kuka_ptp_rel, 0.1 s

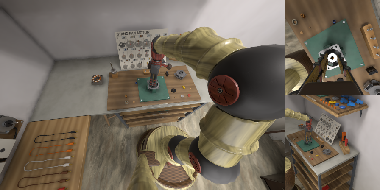R joints -15 -4 23 102 2 65 -61, 458 127 99, -12 1 -99, 96 -26 -12, 35. Torso joints 24. Camera 40 194 677, 47 2 -88, 3 -100 0

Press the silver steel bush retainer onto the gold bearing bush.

PTP_REL {A1 0.10, A2 0.03, A3 0.01, A4 -0.02, A5 0.22, A6 0.00, A7 -0.23}
GRIP(45.5)
